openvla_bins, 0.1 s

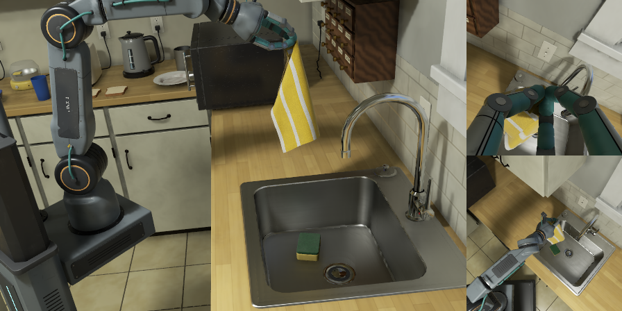R 138 -290 1186, 90 30 33, 11 57 -82, 0, tips 0 -8 147, 6 6 149, -5 6 148. Camera 1693, -10 -88 -46

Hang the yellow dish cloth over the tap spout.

143 126 126 126 129 126 27 128 129 128 128 127 127 129 128 127
